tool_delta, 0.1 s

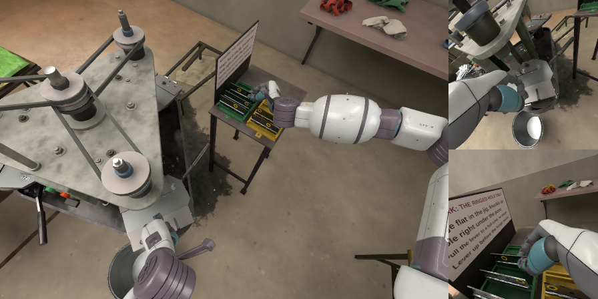R 174 666 631, -56 71 43, 55 -7 83, 0, tips 22 48 152, 30 65 154, 6 65 154. L -113 679 41, 9 99 -10, 66 -13 -74, 0, tips 45 -96 117, 40 -136 149, 7 -50 80. Base. Camera 1461, 7 88 47, 100 -8 0

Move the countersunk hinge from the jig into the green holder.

R495499503499503500500t500517494i499490496m500495497 L500500500t500501500i499500500m500500500 B500500500
